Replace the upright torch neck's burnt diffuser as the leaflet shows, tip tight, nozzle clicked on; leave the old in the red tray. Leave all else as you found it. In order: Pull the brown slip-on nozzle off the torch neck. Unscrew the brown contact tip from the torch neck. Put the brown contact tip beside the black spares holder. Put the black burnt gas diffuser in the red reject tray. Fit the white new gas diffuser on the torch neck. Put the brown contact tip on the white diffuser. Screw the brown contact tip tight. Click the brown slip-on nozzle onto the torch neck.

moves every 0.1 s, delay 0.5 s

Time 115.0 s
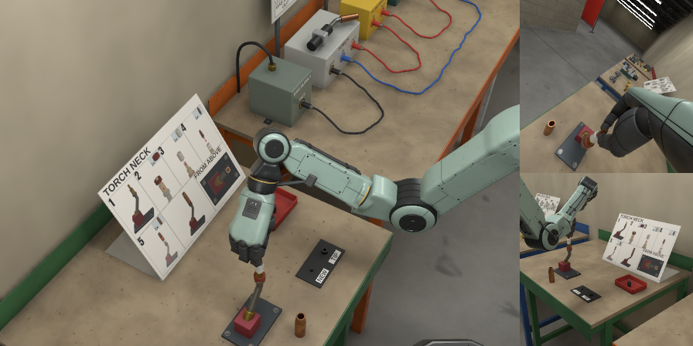C547 R494799468500600499446500416000t518543648i522568650m508553582r487548573e585779482

R501500500501540500500
R501500500501539500500r500501499
R501500500501539500500
R501500500501540500500
R501500500501541500500t505514495
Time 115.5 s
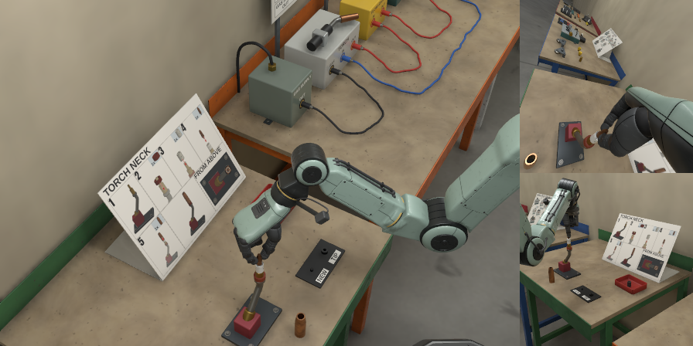C547 R495799468500600499402500480000t518543648i522568650m508554576r487550569e598785475

R500500499501542500500
R500500499501540500500
R500500499501536499500
R500500499501526499500t503508498i501493498
Rt500500501i500501500
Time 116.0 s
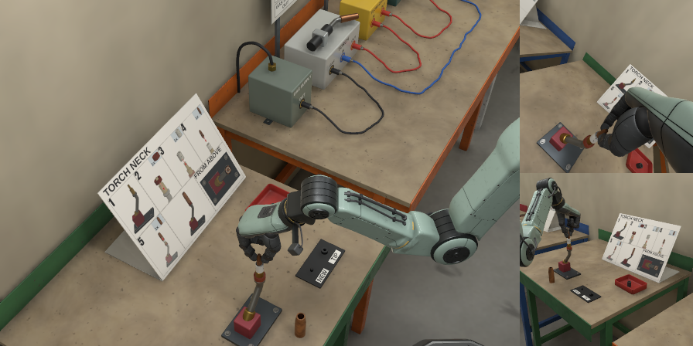C547 R495799468500600499415500552000t518543648i522568650m508554576r486551567e596784467

R499499500500495500500t500499500
R500500500500480500500
R500500500500469500500t501500499i500500499
R500500501500462500500t501499500i500501500
R500500501500459500500t500495500i499505500m500500501r500500501
